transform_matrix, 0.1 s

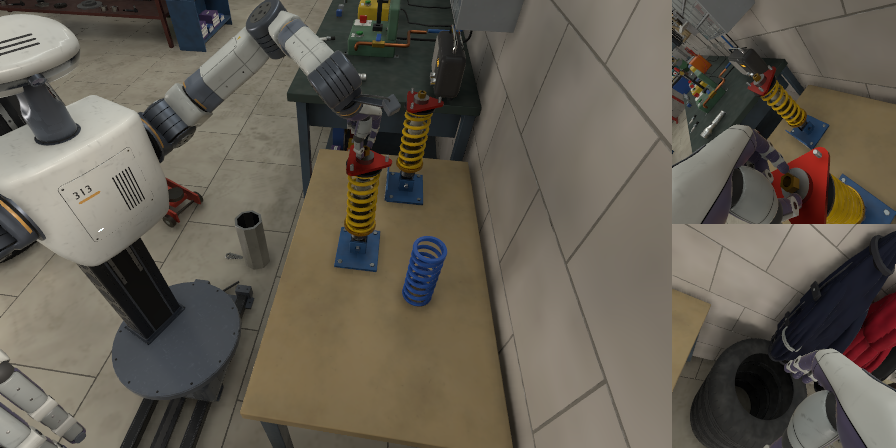R 547 -303 494, 0 0 -100, 100 0 0, 96, tips 15 -12 123, 21 106 124, 4 106 125, -13 107 122, -28 104 102. L 539 368 355, 0 0 -100, -1 -100 0, 14, tips 15 -26 124, 15 -68 126, 6 -43 74, -10 -40 66, -22 -39 60. Base. Camera 838 -258 840, -35 59 -73, 86 52 0
right matrix: -0.001 1.000 -0.001 0.547 1.000 0.001 0.000 -0.303 0.000 -0.001 -1.000 0.494; gripper: 0.096; thumb: 0.015 -0.012 0.123; index: 0.021 0.106 0.124; middle: 0.004 0.106 0.125; ring: -0.013 0.107 0.122; little: -0.028 0.104 0.102
left matrix: 1.000 -0.008 0.001 0.539 -0.008 -1.000 0.004 0.368 0.001 -0.004 -1.000 0.355; gripper: 0.014; thumb: 0.015 -0.026 0.124; index: 0.015 -0.068 0.126; middle: 0.006 -0.043 0.074; ring: -0.010 -0.040 0.066; little: -0.022 -0.039 0.060
base: 0.000 0.000 0.000

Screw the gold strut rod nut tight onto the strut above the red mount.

right matrix: -0.001 1.000 -0.001 0.546 1.000 0.001 0.000 -0.303 0.000 -0.001 -1.000 0.494
left matrix: 1.000 0.001 0.001 0.538 0.001 -1.000 0.004 0.369 0.001 -0.004 -1.000 0.355; gripper: 0.008; thumb: 0.015 -0.030 0.124; index: 0.015 -0.062 0.126; little: -0.021 -0.039 0.060
